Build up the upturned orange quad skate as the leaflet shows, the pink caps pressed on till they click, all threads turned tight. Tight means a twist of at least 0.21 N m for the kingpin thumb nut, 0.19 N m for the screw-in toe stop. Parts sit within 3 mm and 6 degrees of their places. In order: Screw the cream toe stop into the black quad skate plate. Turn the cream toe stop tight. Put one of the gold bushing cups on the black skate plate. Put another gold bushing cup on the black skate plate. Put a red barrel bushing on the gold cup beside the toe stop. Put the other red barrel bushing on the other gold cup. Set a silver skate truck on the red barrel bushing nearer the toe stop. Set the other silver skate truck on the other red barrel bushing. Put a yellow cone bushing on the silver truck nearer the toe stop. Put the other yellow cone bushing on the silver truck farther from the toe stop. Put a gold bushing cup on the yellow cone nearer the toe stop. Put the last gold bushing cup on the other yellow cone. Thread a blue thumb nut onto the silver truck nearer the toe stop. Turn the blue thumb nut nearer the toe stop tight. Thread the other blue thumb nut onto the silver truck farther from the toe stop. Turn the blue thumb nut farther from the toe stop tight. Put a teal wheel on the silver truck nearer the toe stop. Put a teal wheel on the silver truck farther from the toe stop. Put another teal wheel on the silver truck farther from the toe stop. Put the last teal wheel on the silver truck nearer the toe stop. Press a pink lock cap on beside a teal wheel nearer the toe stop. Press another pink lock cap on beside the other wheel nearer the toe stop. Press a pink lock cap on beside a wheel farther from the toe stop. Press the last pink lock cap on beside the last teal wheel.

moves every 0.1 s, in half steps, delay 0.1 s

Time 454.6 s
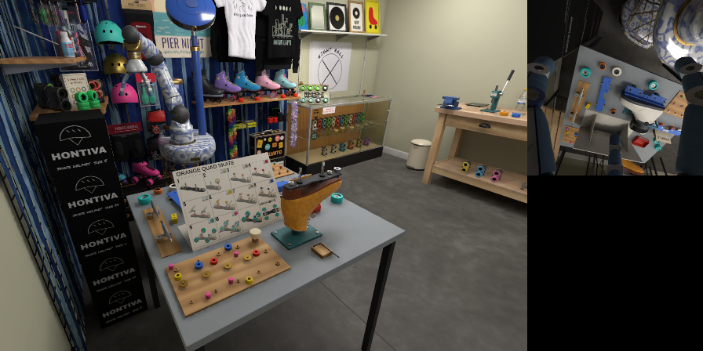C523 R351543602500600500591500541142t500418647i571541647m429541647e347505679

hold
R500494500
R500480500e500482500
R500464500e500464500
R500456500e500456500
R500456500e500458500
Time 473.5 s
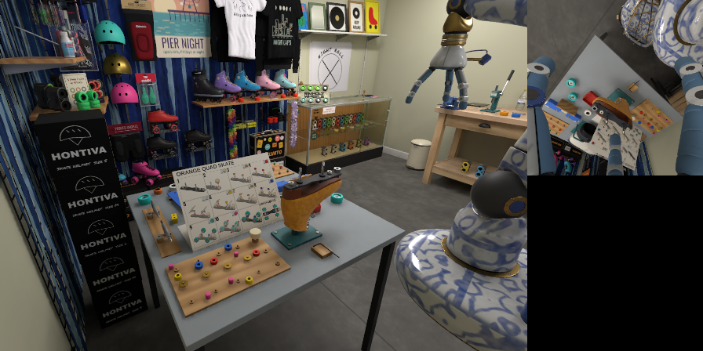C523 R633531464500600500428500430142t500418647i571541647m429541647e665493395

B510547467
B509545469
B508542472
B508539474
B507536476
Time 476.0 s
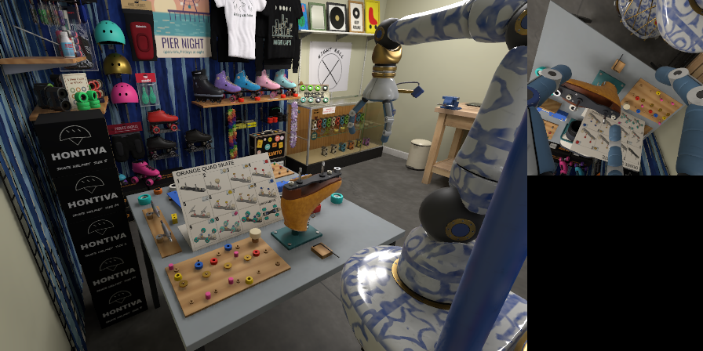C523 R580553448501600499418500442105t500437647i551529647m449529647e611489372

R392572513502488502500t500508500i491495500m509495500
R392570513502486502500t500508500i490494500m510494500
R392568513500484502500t500508500i490494500m510494500
R392568511500480502500t500508500i491494500m509495500
R390566511502476502500t500508500i495497500m505497500
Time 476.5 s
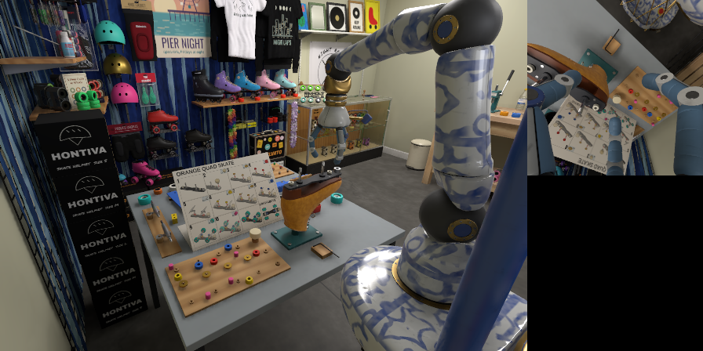C523 R551572453501600499427500432075t500449647i537521647m463521647e583489379

R388562512502468502500t500511500i496498500m504498500
R386560510500462502500t500503500i495497499m505497499e407540523
R382558512500450502500t500512497i483490494m517490494e413544527
R382552514500438504500t500504500i500500499m500500499e423548532
R389554520500422504500t500509498i494497498m506497498e431552540
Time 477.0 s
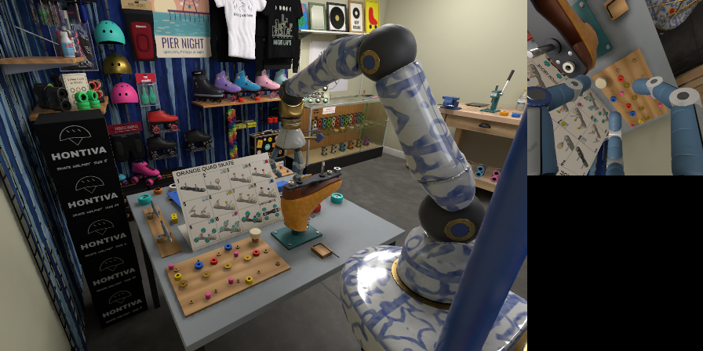C523 R520588457501600499456500410046t500462646i524514644m476514644e556499387

R397564525500410504500t500499501i508505503m492505503e439558548
R419584531500418504500m494503502
R441604530502432504500
R463618525502450504500
R479622517502466502500e488552560
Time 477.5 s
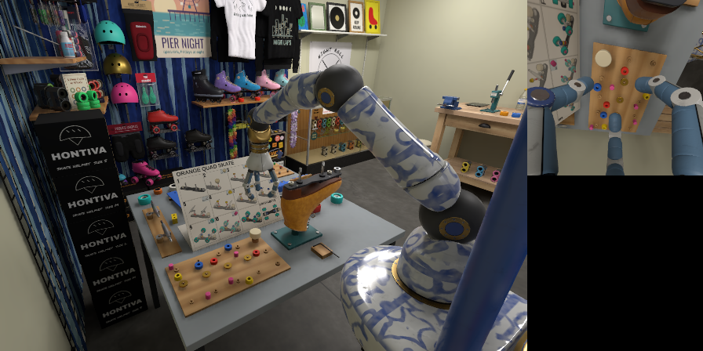C523 R498611464501600500525499403057t500463647i531518647m469518647e540516401

R488620512500478502500e504546570
R492612508500484504500e508546568
R494590504502490504500e506538550
R498564502502494502500e505530534
R500532500
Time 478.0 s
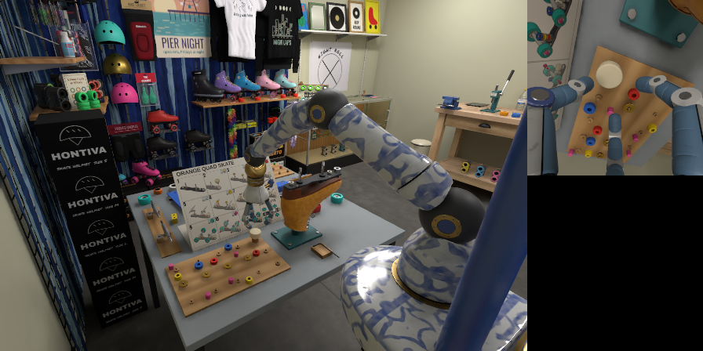C523 R496640467501600500541500409057t500463647i531518647m468518647e539529417

hold
R500500500
hold
hold
hold
R498514510e502514514
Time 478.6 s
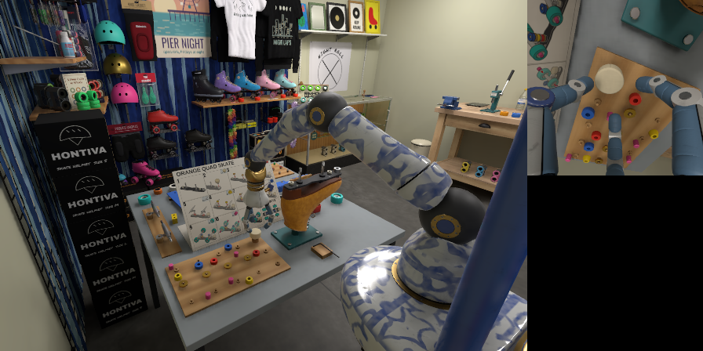C523 R496642467500600500541500409057t500463647i531518647m468518647e540531419

R495528516e503528526
R496530512
R500522504
R500518500
R500518500
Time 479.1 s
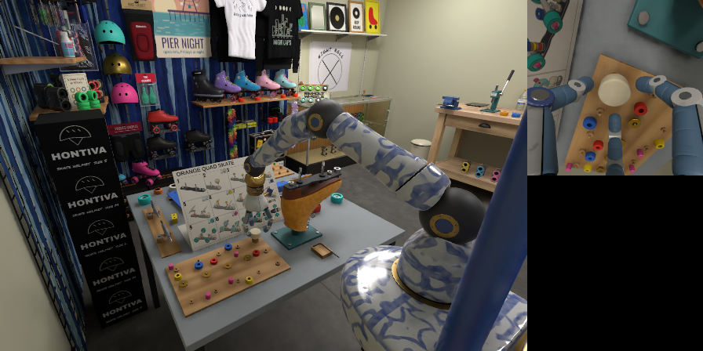C523 R495648469500600500541500409057t500463647i531518647m468518647e540536423

R500518500
R500514500
R500508500
hold
hold
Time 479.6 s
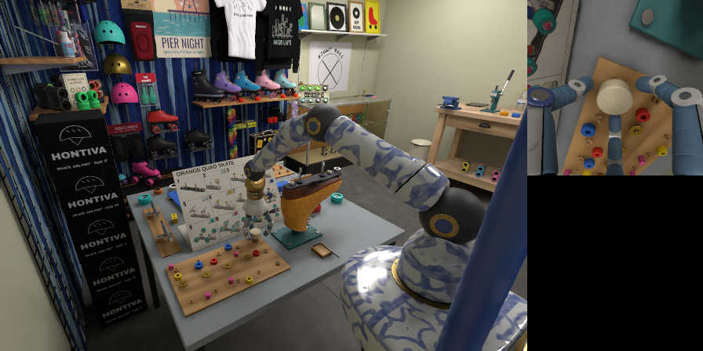C523 R495652469500600500541500409057t500463647i531518647m468518647e539539423

Rt500503500i497498500m503499500
Rt500505500i495497500m505498500
Rt500505500
Rt500505500i495497500m505497500
R500500500t500505500i495497500m504497500
Rt500505500i495497500m504497500
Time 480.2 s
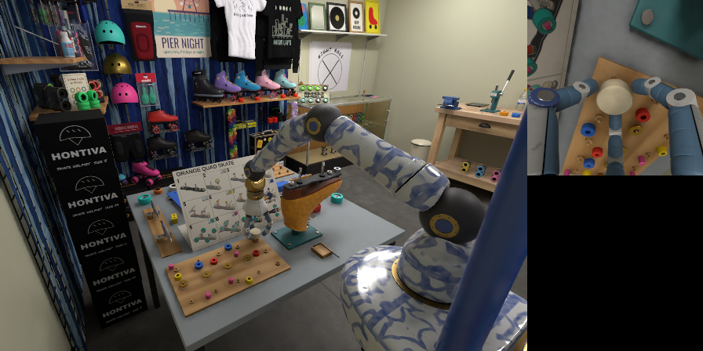C523 R495652469500600500541500409045t500469647i526515647m474516647e539539423

Rt500505500i495497500m505497500
Rt500501500i498499499m501499500
Rt500506498i491495496m509495497
Rt500513495i483490492m517491492
R500498500t500517493i479488489m522488489
R500482500m520488489
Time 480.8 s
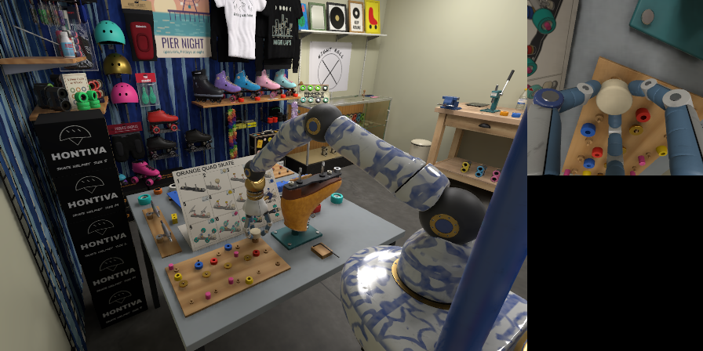C523 R495652469500600500541500409038t500473647i522513647m476514647e539539423

R500460500m520488490
R502434500500504500500
R502410502500508500500
R506392508500512500500
R512382514500516500500
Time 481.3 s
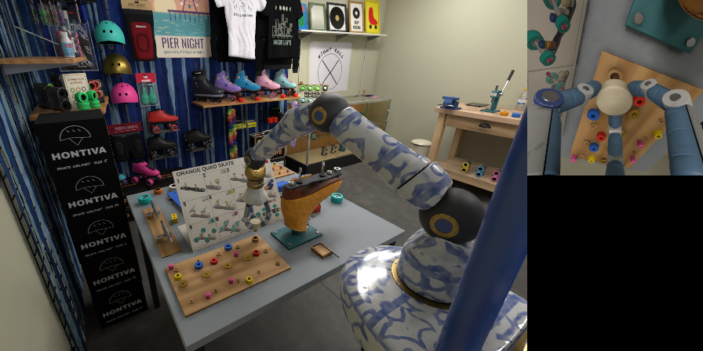C523 R495639469500600500538500408037t500473646i522513646m477513646e542531421

R521378521498524500500e527450479
R527380527498530500500
R537386535498536498500
R551394544500542498500
R564406554500548500500
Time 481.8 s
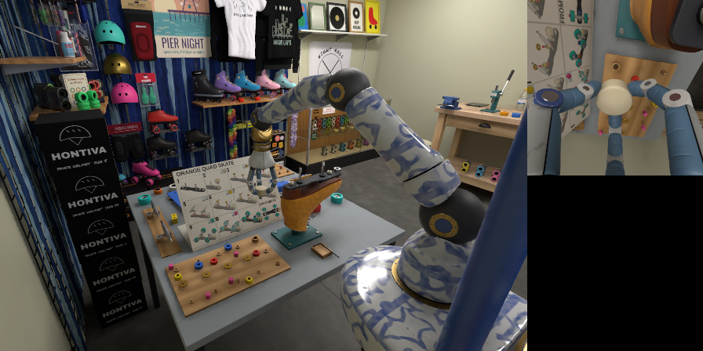C523 R502607475500600500515500401037t500473646i522513646m477513646e550517416

R574416558500554500500
R582428559498558498500
R592438559498560498500
R598450559500562498500
R604460555500564500500
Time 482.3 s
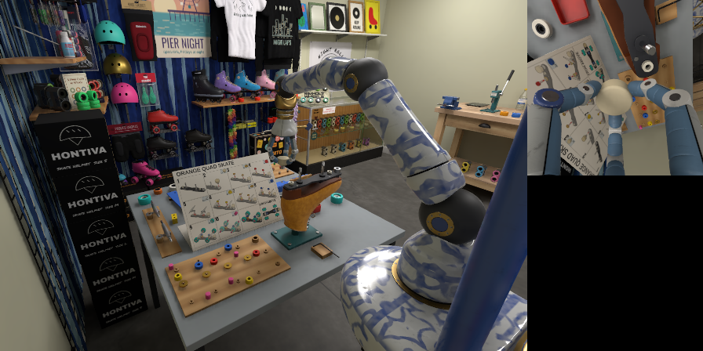C523 R523585490500600500464500407037t500473646i522513646m477513646e560513418

R608468553500564500500e529500517
R614474550500566498500
R616482546500568498500
R617494542500568500500
R613510534500568500500
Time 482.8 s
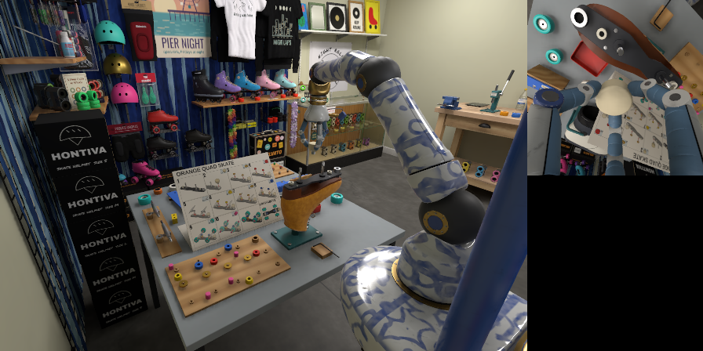C523 R554577503500600500416500446037t500473646i522513646m477513646e569512423

R599526525500564498500
R566538514500548498500
R534542507500530498500
R512528502500516498500
hold
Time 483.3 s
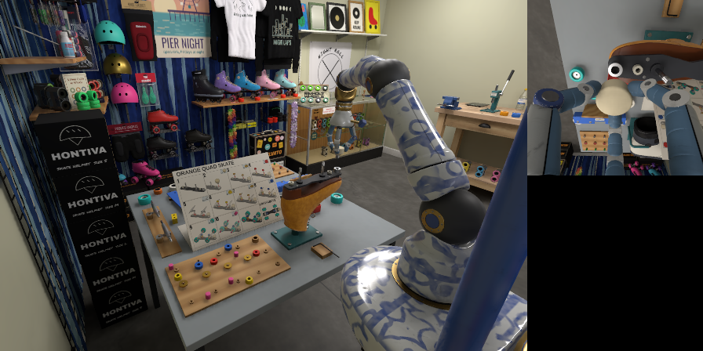C523 R576584508500600500400500493037t500473646i522513646m477513646e575514427

hold
hold
R500500500
R500502498
R502516490
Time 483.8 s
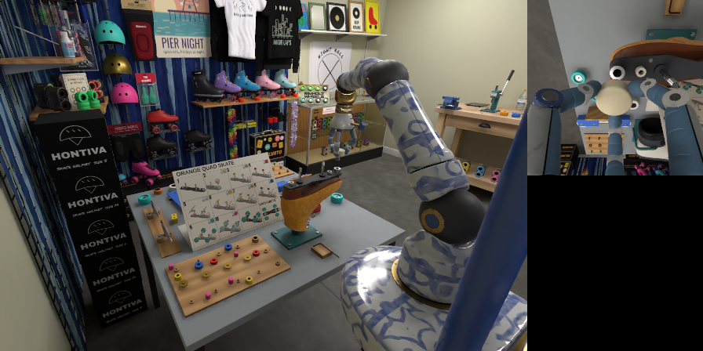C523 R576585508500600500400500495037t500473646i522513646m477513646e575514427

R503530482t500516493m519488490
R504530486
R502520496
R498512502
R498510504
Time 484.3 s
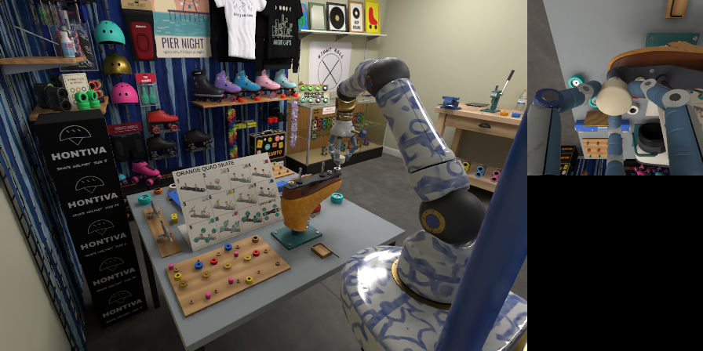C523 R576592505500600500400500495037t500473646i522513646m477513646e575513426

R498508504
R498506502
R500504500
R500504500
hold
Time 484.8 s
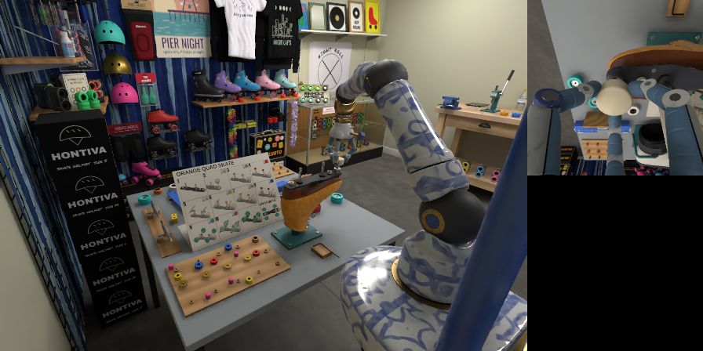C523 R576594506500600500400500495037t500473646i522513646m477513646e574514426

hold
hold
R502502498500502500500
R502506498500504500500i481488490
R500504500500504500500
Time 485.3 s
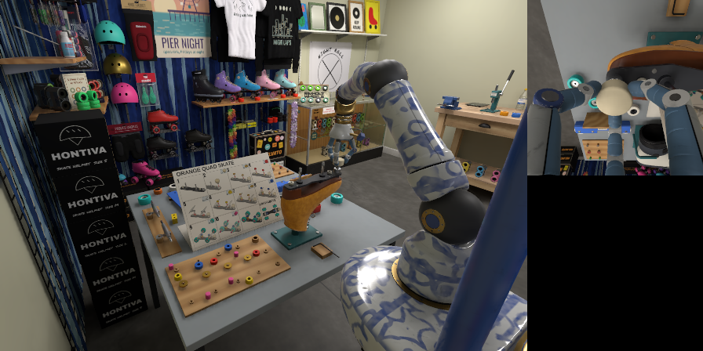C523 R576594506500600500400500496037t500474646i522513646m477514646e574514427

R502502500500510500500
R502502500500546500500e484504499
R500502500500588500500
R500502500500608500500
R500502500500612500500i480488490m518486490
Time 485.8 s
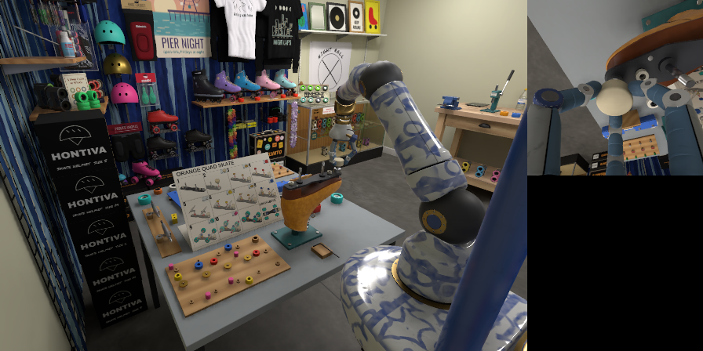C523 R576595506500600500408500540036t500474646i522513646m477514646e572515426

R500502500498612500500
R502502500498612500500e474514501
R502502500500612500500
R500502500500612500500
R500502500500612500500
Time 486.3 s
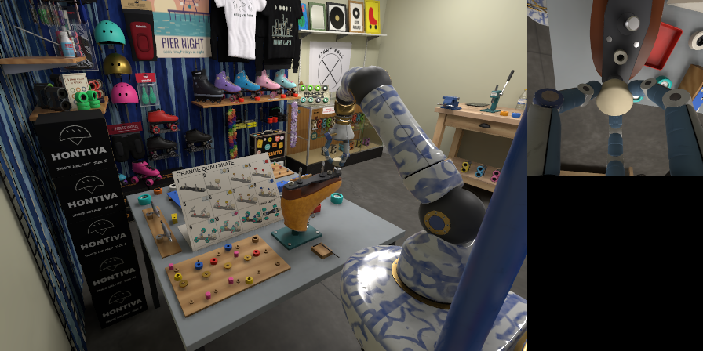C523 R576595506500600500488500599036t500474646i523513646m477514646e566517427

R500502500500610500500e474518501
R502502500498610500500
R500502500498612500500
R500502500500612498500i479489490m517487491
R500502500500612498500
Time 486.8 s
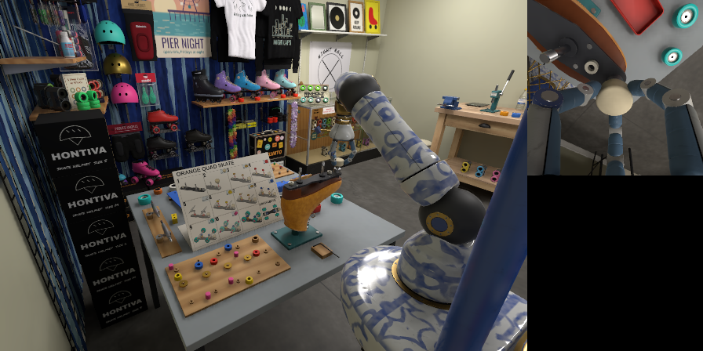C523 R576595506500600500579500561036t500473646i523512646m478513646e560522427

R500502500500612500500e476522503
R502502500500612500500
R500502500500610500500
R500502500500610500500
R500502500498610500500e480524505
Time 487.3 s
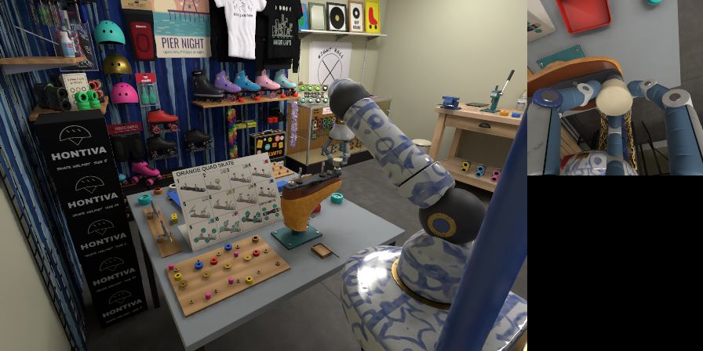C523 R576595506500600500593500462036t500473646i522512646m477513646e555526428

R500502500498610500500
R500502500500610498500
R500502500500610498500
R500502500500610500500e486524504
R500502500500604500500i481488491
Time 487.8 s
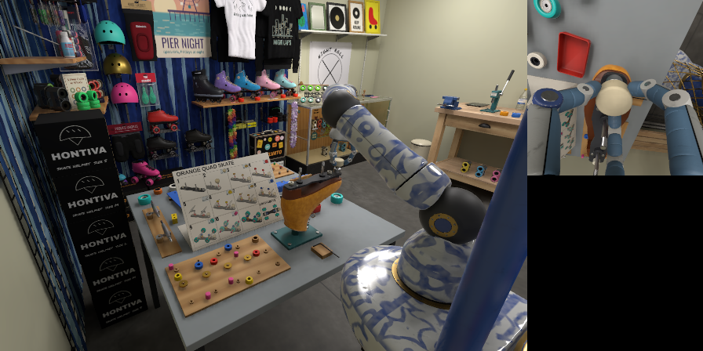C523 R576595506500600500515500401037t500473646i522513646m476513646e550531428

R500502500498566500500
hold
hold
R502502500500500500500
hold
Rt500513496i486491494m514490494
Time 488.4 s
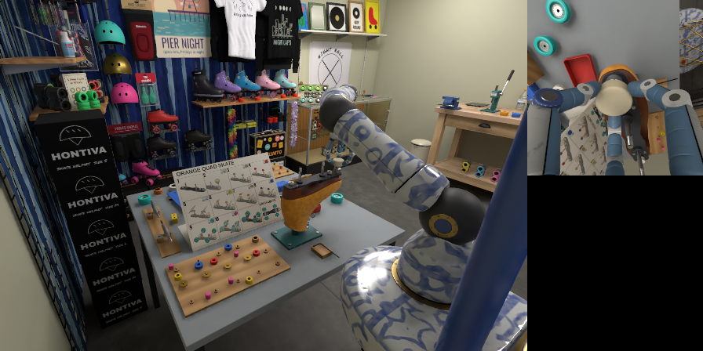C523 R576595506500600500475500403036t500473646i522513646m476513646e549534429

R500500502500496500500t500504498i495497498m505497498
R500498502500494500500t500499500i501500500m499500500
R500498502500494500500t500499500i501500500m499500500
R500498500500490500500t500498500i501500500m499501500
R500498500500452500500t500498500i502500500m499501500
